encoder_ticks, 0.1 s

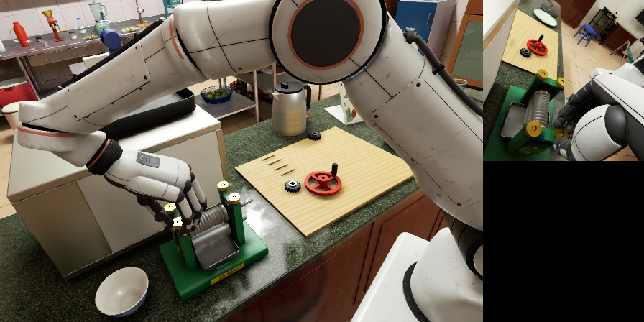R joints -29 37 76 -59 127 114, 553 194 188, 0 -1 -100, -62 -79 1, 15, tips 16 49 175, 31 84 178, 5 86 178, -18 80 173, -39 83 155. Torso joints 507. Base. Camera 124 412 626, 58 -59 -56, -75 -66 -9
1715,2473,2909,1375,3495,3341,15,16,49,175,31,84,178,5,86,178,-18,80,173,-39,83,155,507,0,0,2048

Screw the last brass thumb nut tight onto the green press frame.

1735,2489,2884,1401,3538,3392,0,28,84,161,28,65,170,6,74,173,-18,80,173,-39,82,155,507,0,0,2048
